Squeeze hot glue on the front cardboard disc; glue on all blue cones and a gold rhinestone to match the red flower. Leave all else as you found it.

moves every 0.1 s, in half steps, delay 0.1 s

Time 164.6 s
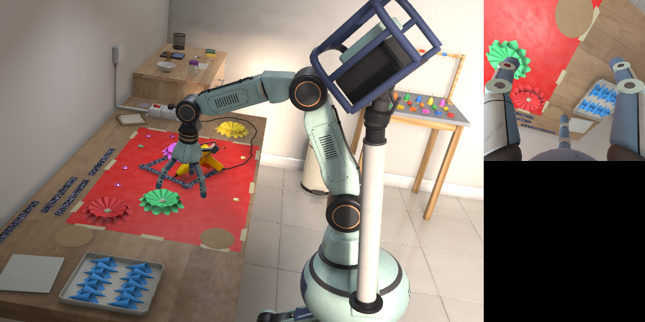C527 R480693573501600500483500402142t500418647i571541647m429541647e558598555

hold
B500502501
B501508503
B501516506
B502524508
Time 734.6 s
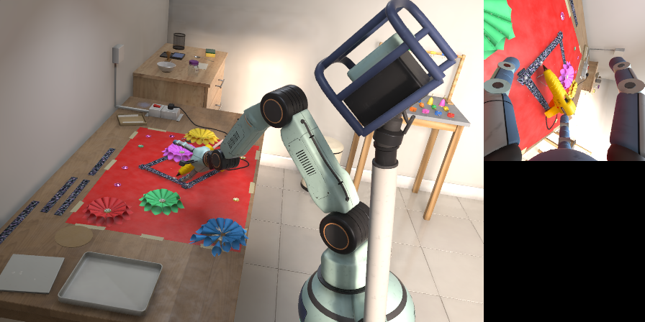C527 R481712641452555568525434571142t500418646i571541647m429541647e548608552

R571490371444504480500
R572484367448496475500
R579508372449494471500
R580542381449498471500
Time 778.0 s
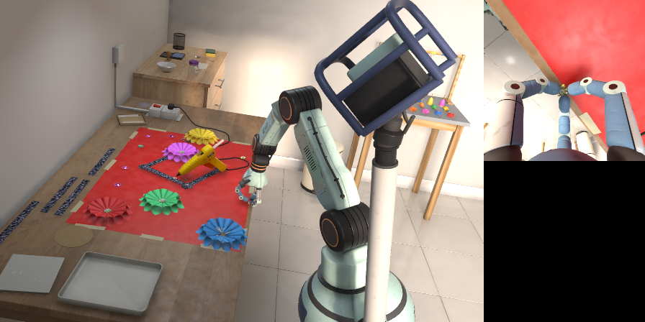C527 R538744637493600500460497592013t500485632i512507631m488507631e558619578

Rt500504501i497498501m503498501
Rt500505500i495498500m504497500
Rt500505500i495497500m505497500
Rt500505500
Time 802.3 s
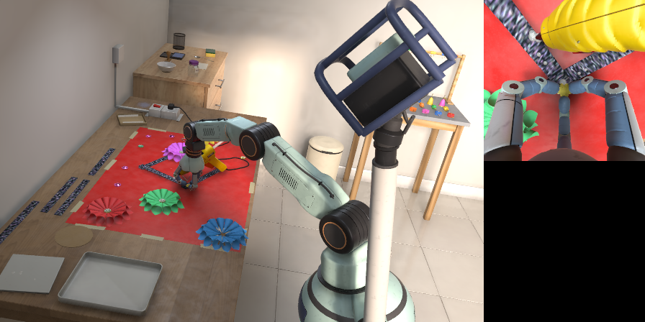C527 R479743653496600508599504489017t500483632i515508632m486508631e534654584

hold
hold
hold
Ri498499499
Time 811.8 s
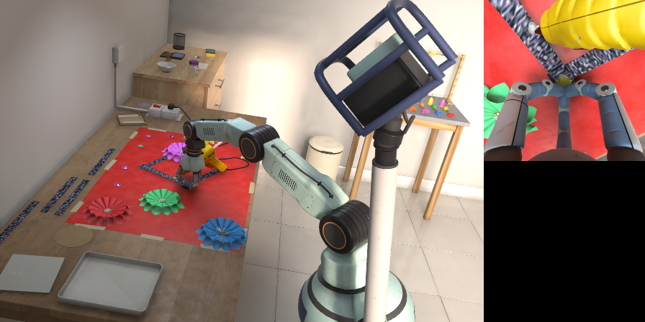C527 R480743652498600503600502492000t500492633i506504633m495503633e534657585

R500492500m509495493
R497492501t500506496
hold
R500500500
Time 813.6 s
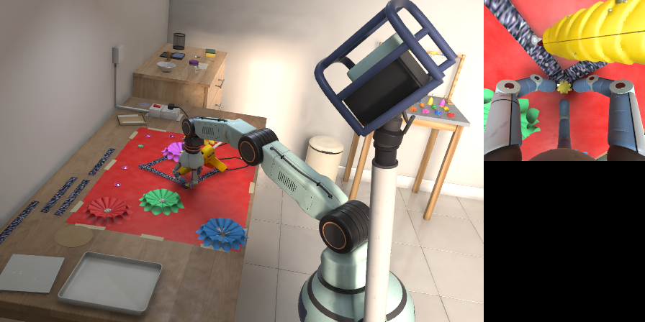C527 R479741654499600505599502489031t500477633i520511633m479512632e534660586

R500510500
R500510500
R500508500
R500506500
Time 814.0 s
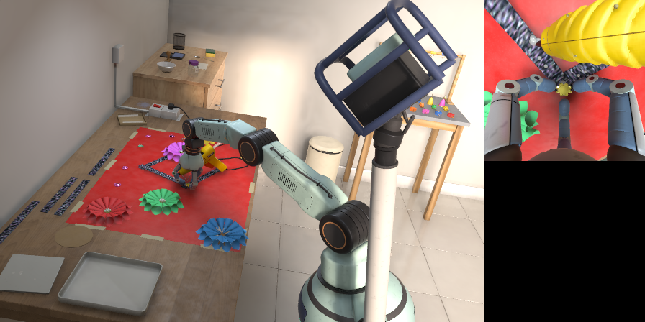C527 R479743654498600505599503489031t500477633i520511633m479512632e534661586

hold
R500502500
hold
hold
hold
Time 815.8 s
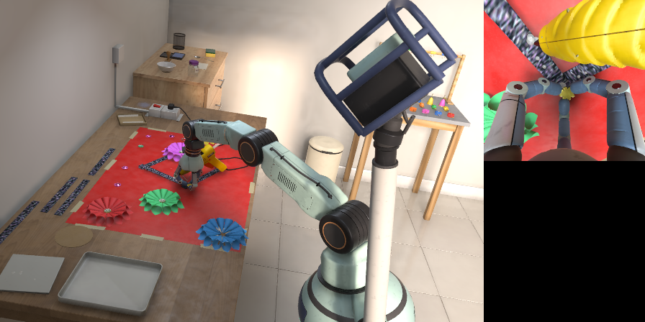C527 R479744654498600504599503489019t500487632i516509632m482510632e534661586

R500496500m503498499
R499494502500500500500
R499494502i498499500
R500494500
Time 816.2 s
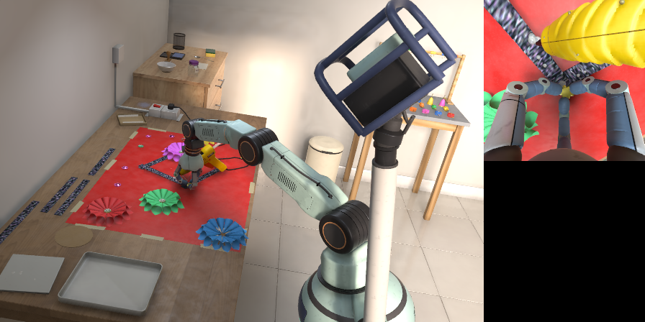C527 R479743654498600505599502490017t500487632i515509632m483509632e534660586

hold
hold
hold
R503500499500494500500
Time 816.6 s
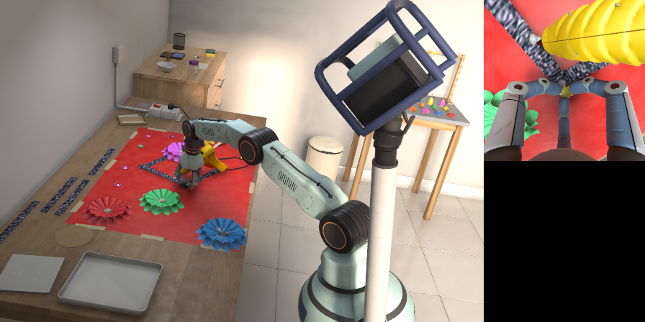C527 R479742654498600505599502490017t500487632i515509632m483509632e534659586

R505500498500488500500
R509498495498482499500
R511500494499476497500
R511500494499470497500
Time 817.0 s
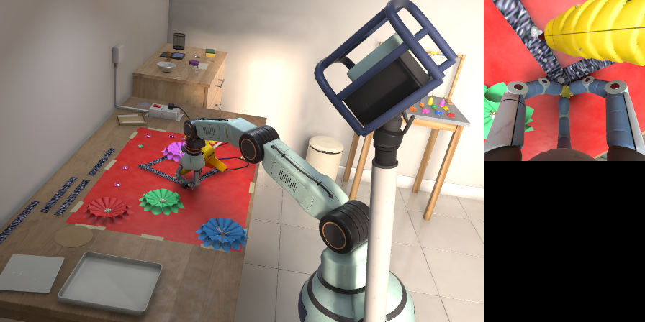C527 R481742653498600504600502503017t500487632i515509632m483509632e535656585

R511500494497470497500
R510500496496470499500
R509500495498470499500
R509500493498470499500
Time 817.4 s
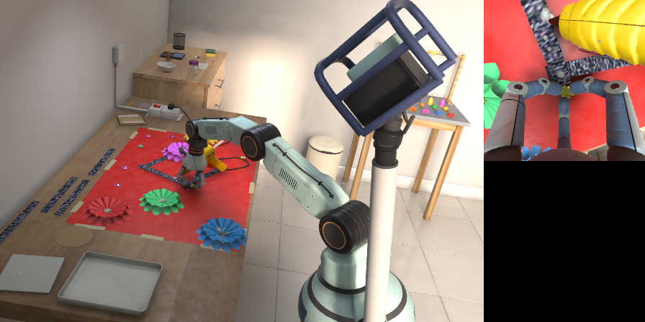C527 R483742652499600502596501526017t500487632i515509632m483509632e535654585

R509500493499472497500
R509506495499476497500
R508512497498480499500
R505514498
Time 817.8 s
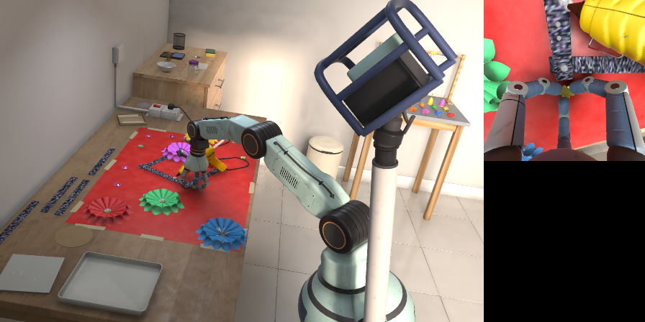C527 R485743651499600501590500544017t500487632i515509632m483509632e536653585

R502512501
R500508500500500500500
Rt500502499i499498499m501499500
hold
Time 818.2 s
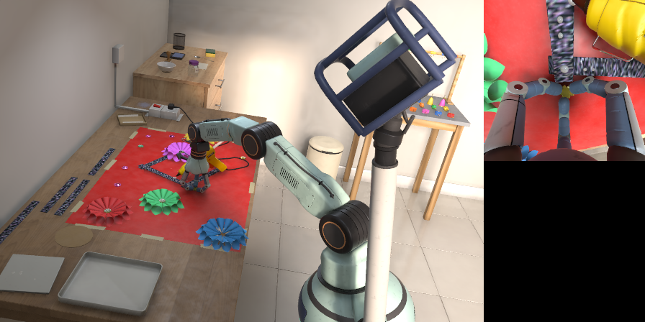C527 R485745651499600501589500545017t500487632i515509632m483509632e536654585

hold
Rt500501499i499500499
Rt500499500i500501500m500500499
Rt500497500i502502500m498501500
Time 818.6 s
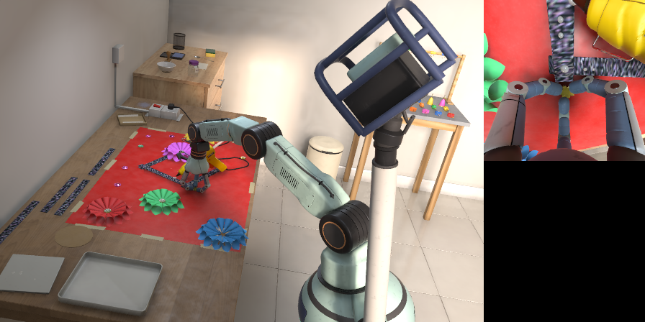C527 R485745651499600501589500545017t500487632i516508632m483509632e536654585

Rt500495500i504503500m496502499
Rt500491500m496503500
Rm499501500
hold
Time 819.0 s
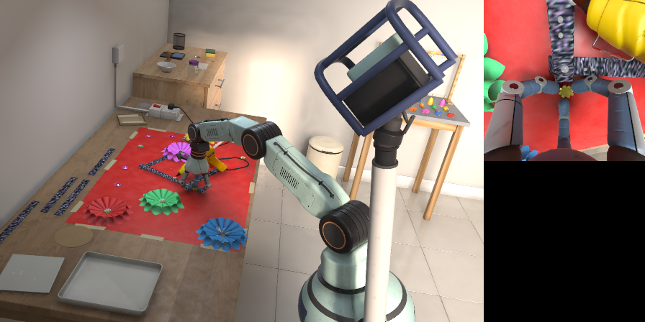C527 R485745651499600501589500545028t500479632i519511632m480511632e536654585

hold
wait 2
R500498500
R500494500
R500490500
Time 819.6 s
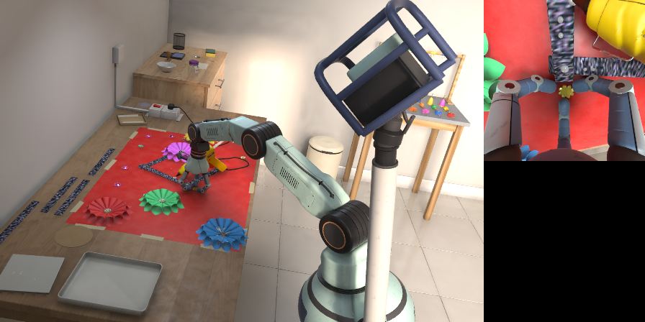C527 R485745651499600501589500545028t500478632i519511632m481511632e536653585

R500486500
R510486496
R529492488
R535496484
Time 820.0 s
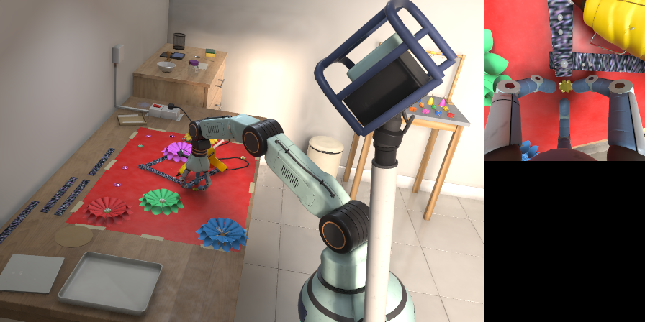C527 R488742650499600501589500545028t500478632i519511632m481511632e537648584

R522498489
R509500495
hold
hold
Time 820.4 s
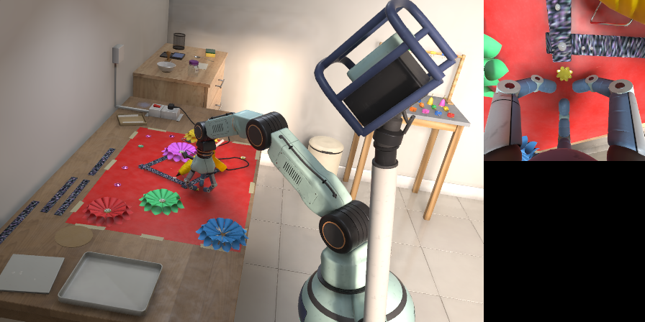C527 R491742648499600501589500545028t500478632i519511632m481511632e538644583

R505500498498498499500t500505500i496498500m504498500
R510502497
R510502497t500505500
R505504498t500504500i496498500m504498500
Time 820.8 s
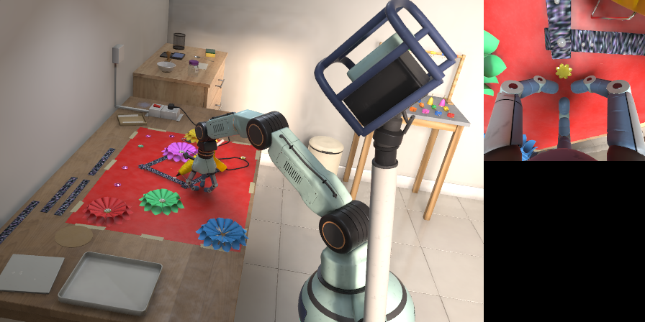C527 R492742647499600500589501546020t500482632i516509632m484509632e539643583

R503508497t500503500i496498500m504498500
R503510499t500503500
R502510501t500504500i496498500m504498500
R500508500t500504500i496498500m504498500
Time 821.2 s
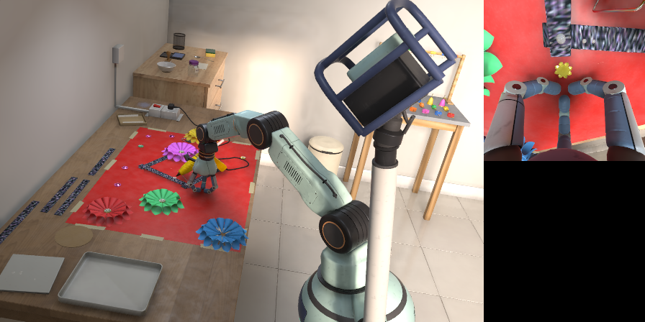C527 R493744647499600500589501546012t500486632i512507632m488507632e539644583

R497506501t500504500i496498500m504498500
R496506500t500504500i496498500m504498500
R495504502t500504500i496498500m504498500
R494502504t500504500i496498500m504498500
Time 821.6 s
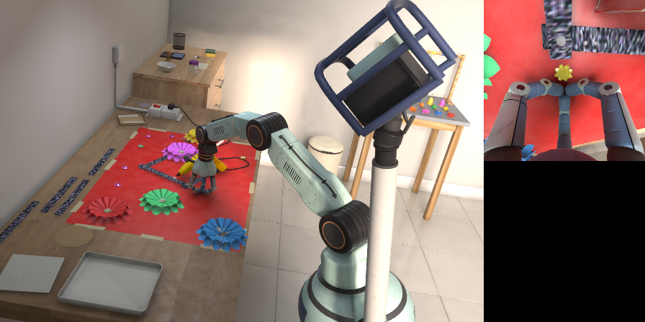C527 R492745647499600500589501546002t500491632i508505632m492505632e538645583

R491502505t500505500i496497500m504497500
R491500505t500501499i498499499m502499499
R491500505t500503498i496498497m504497497
R492500503t500505496i493496495m507496495
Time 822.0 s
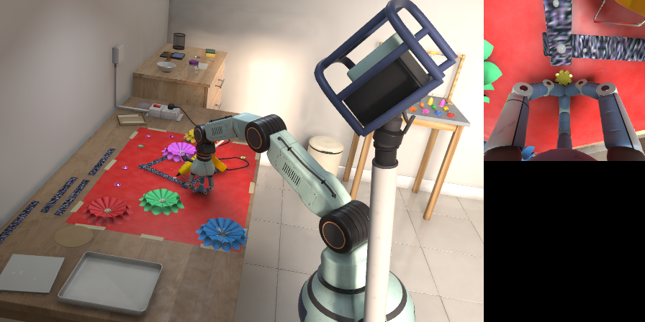C527 R490745648499600500589500546000t500492633i507504633m493504633e537648584

R495498502t500507495i491495493m509495493
R497496501t500507496
R497494501
R497492501
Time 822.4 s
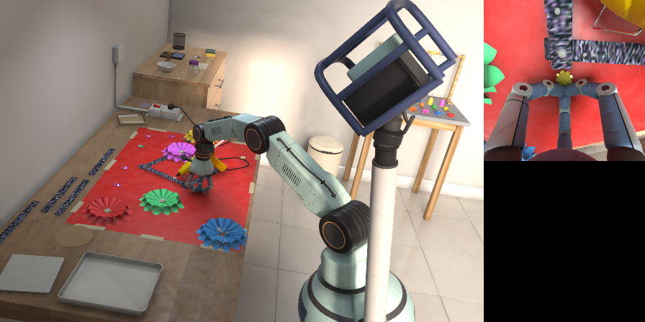C527 R489745649499600500589501546000t500494633i506504633m495504632e537648584

R497492501m507495494
R497492501t500504497i494496495m505496496
R497492503t500502498i496498497m503497498
R497494503i497497497m502498498
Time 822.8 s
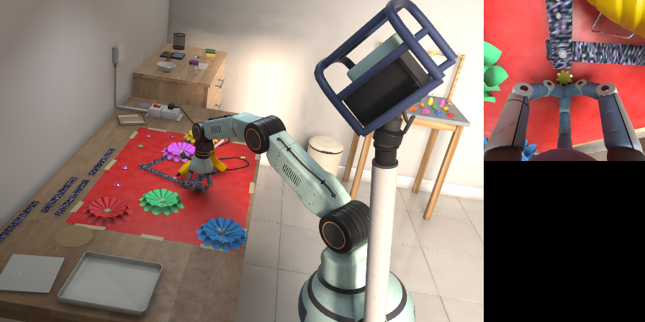C527 R489743649499600500589501546000t500494633i507504633m494504632e537648584

hold
Rt500502498
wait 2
R506506496t500502499i497498498
R511512494500502500500
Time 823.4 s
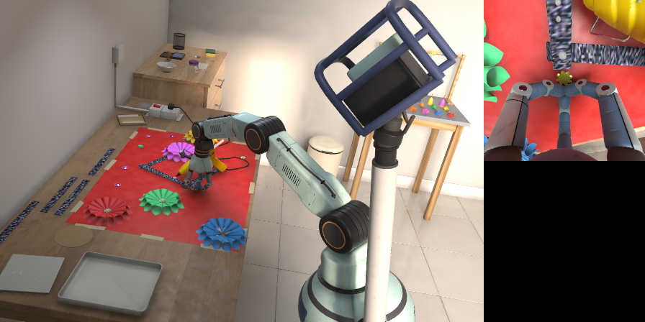C527 R489743649499600500589501546000t500493632i507504633m494504632e537648584

R508512497
R503510499
R500508500
R497504501
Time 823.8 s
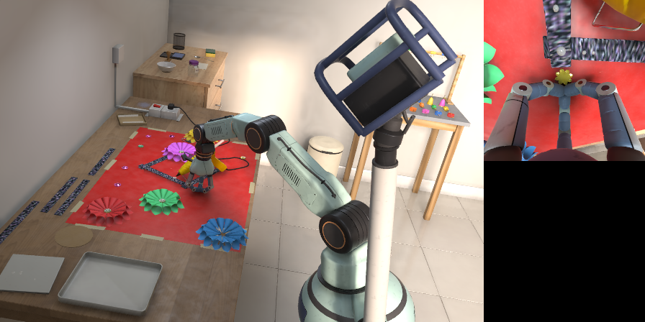C527 R490745649499600500589501545000t500493633i507504633m494504632e537648584

R497502503
R497500503
R497500503
R497500503
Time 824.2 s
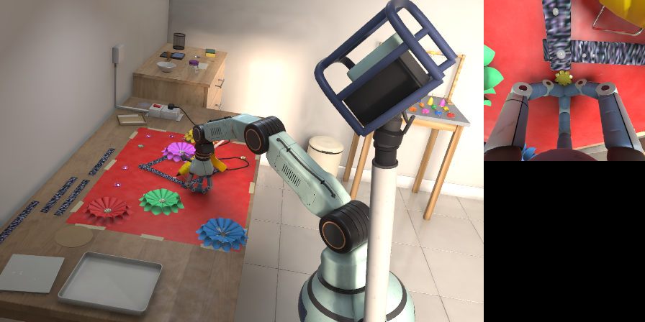C527 R489746649499600500589501545000t500493633i507504633m494504632e537649584

R497500501t500503498i495498497m504498498
Rt500505497i493496495m507496496
hold
Rt500504498i495497496m504497497
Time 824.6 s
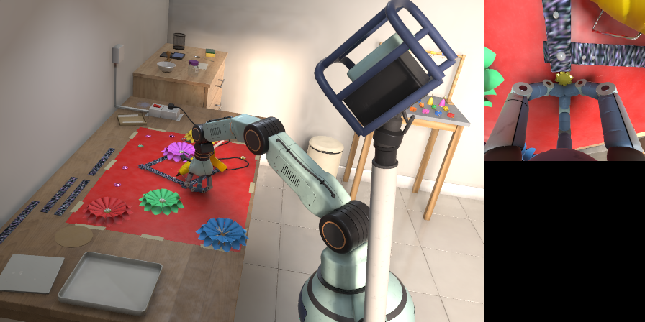C527 R489746649499600500589501545000t500493633i507504633m494504633e537649584

Ri495498497m503497498
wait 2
R498500499
R497500501503500499500
R497498501
R498494499
R499492502m504497497
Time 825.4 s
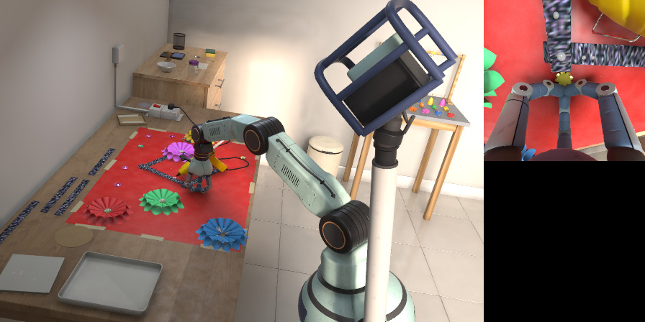C527 R489745649500600501589500545000t500493633i507504633m494504633e537649584

R499492502i494497496m505497497
R497494501t500505497i494496495m506496496
R497492501i493496495
R497494501t500506496i492496494m507495495
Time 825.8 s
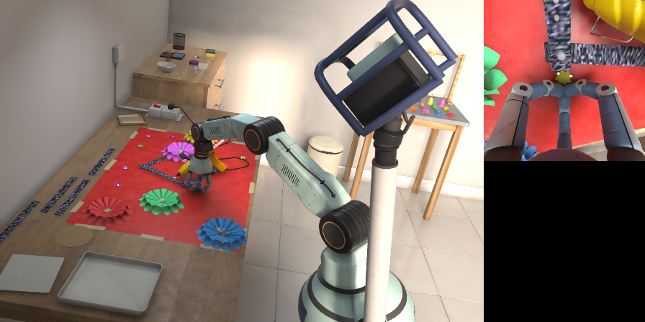C527 R488744650500600501589500545000t500493633i507504633m494504633e537649584

R497494503i491495493m508495494
Rt500503498i496498497m503498498
hold
Rt500502498i497498497
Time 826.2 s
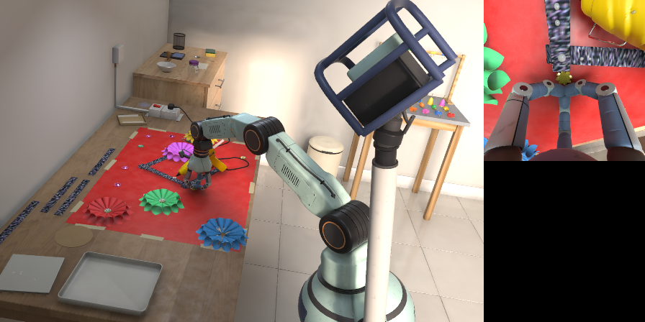C527 R488743650500600501589500545000t500493633i507504633m494504633e537649584

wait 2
R497498503499498502500t500501499i498499498m501500499
R493498506t500493500i505503499m494504500
R491500507t500485501i512507499m487508500
R491500505t500484500i514508500m486508500
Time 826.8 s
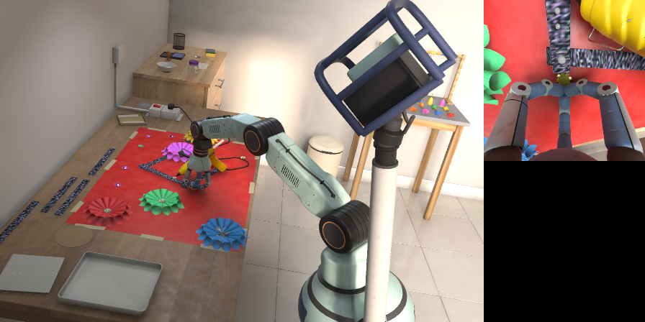C527 R486742651499600501589500546009t500487633i511506632m490507632e537651585

R495500502
R497500501
Ri502501500
Rm499500500
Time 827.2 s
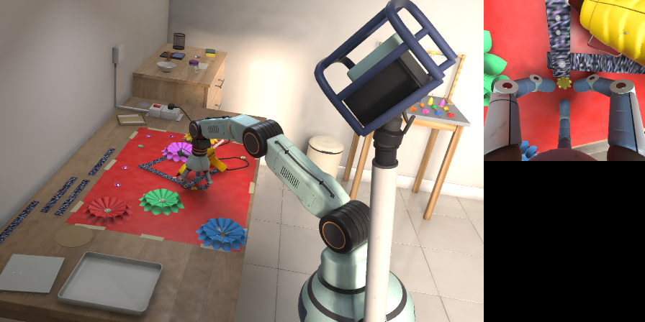C527 R486742651499600501589500546033t500475633i521512633m479513632e536652585

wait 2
R500506500
R500512500
R500512500
R500510500
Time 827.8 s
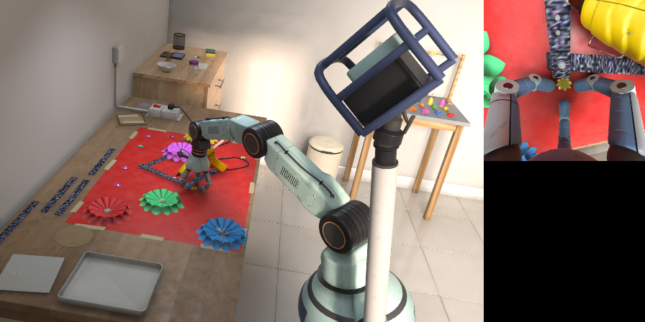C527 R486744651499600501589500546033t500475633i521512633m479512632e536653585

R500508500
R500506500
hold
hold
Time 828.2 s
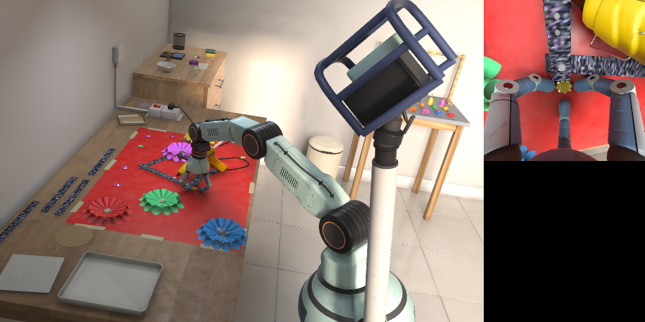C527 R486746651499600501589500546033t500475633i521512633m479512632e536654585

hold
R500500500498500499500t500505500i496498500m504497500
R500500500498502499500
Rt500501500i499500500m501500500
Rt500501499i497499499m502499499
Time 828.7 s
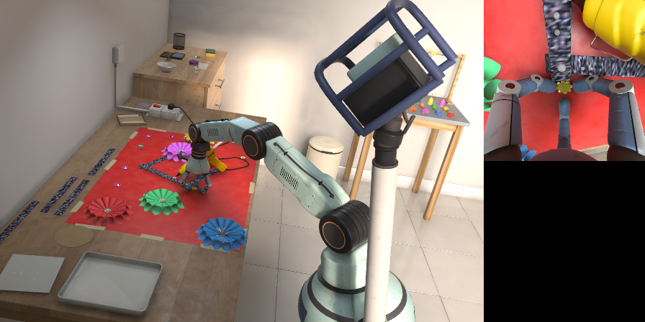C527 R486746651499600500589501545025t500479633i518510633m482510633e536655586

R503500499t500501499m502499499
R506500496t500502499i497498499
R511500494m502499499
R514500491t500502500
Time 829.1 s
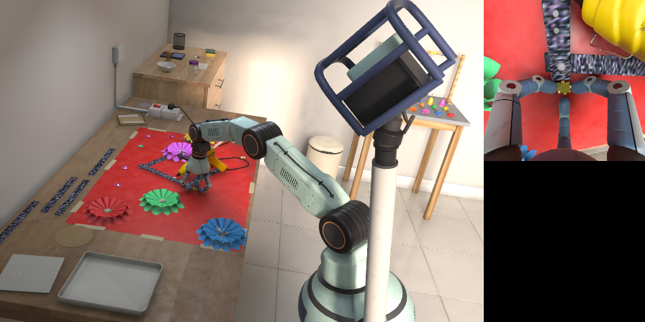C527 R487745651499600500589501545023t500480632i516510632m484510632e536652585

R514500491i499499499
R511500494m501499500
R508500497t500501500i499499500
Ri499499500m501499500
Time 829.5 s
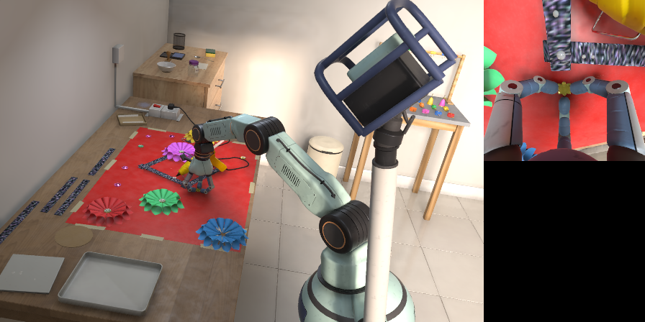C527 R489745649499600500589501545020t500481632i516509631m485509631e537649584

Rt500501500
Ri499499500
hold
R508500497500498500500
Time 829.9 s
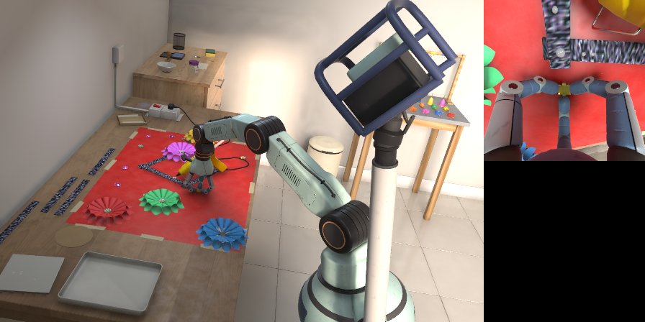C527 R490745649499600500589501545019t500482632i515509632m485508631e537649584

R518502492500496500500m500500501
R533502487500492500500i501500500m499501501
R546502482500488500500
R554502478500486500500
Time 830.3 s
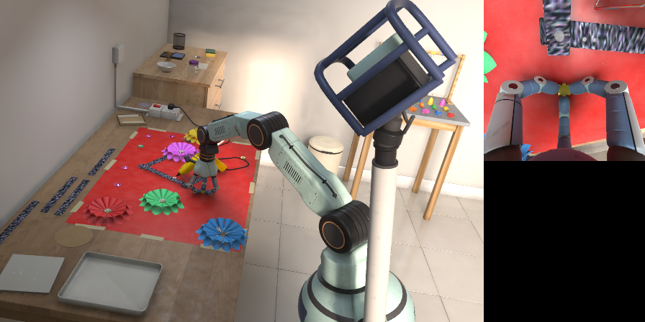C527 R496745646499600500587501550019t500482632i515509631m485509632e540642582

R556500477498484499500t500500501
R556500479498482499500i500500501
R553500480501482498500
R554500478501480498500
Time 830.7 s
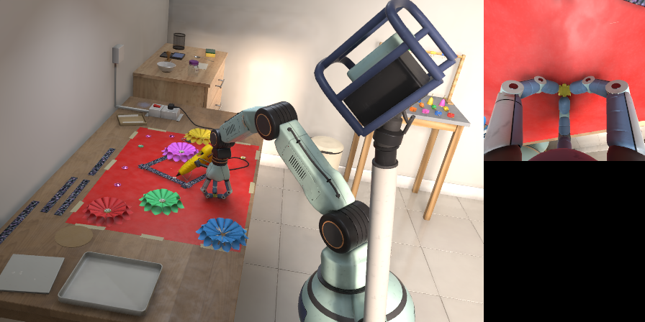C527 R508745642499600500579501561020t500482633i516509632m484509632e544632580

R556500479500480500500
R556502479498480499500
R554502478499482497500
R554500478501482498500
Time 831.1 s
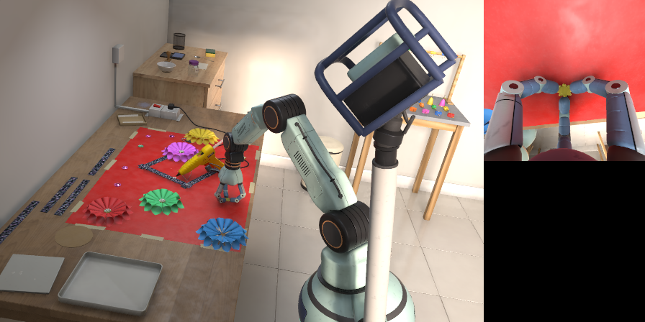C527 R521745637499600500569501572020t500482633i516509632m484509632e549625577

R554500478500484500500
R553500480500486500500
R549500481500488500500
R536502484498490499500
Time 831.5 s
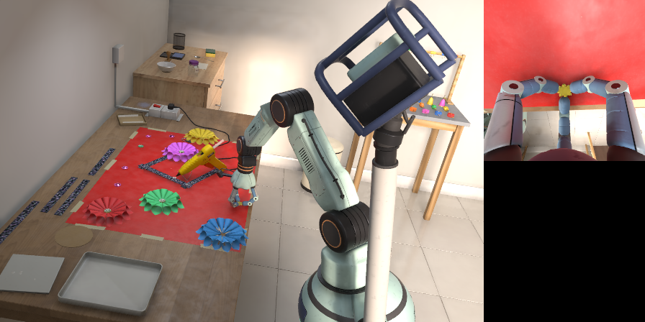C527 R532745632499600500561500580020t500482633i516509633m484509632e553620575

R521500491
hold
R502500501501500498500
hold
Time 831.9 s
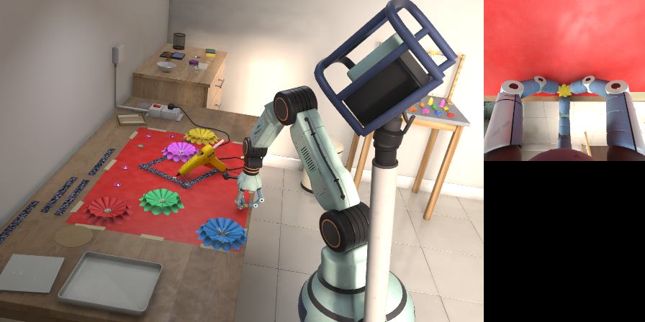C527 R535745631499600500559501581020t500482633i516509633m484509632e554619575

hold
R504502500
R507502499
R512500498
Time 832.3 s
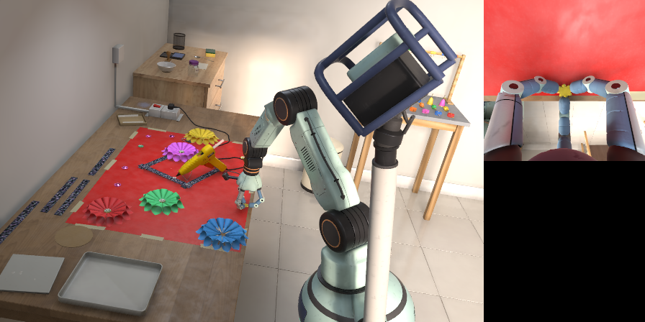C527 R536745631500600500559500581020t500482633i516509633m484509632e555618575

R515500500
R518502498
R518502498
R513502499
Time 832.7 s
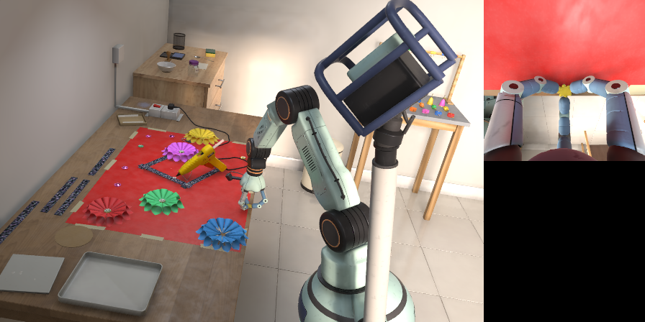C527 R539745631500600500559500581020t500482633i516509633m484509632e556618575

R509502499
hold
hold
hold
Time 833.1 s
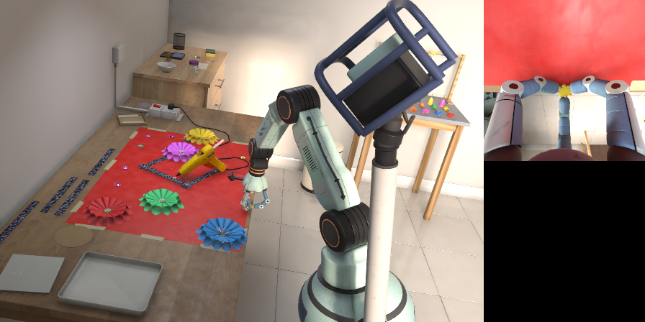C527 R540746630500600500559500581020t500482633i516509633m484509632e556617575

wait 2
Rt500498500i502501500m498501500
Rt500495500i504502500m496502500
hold
Rm498501500
R500500500
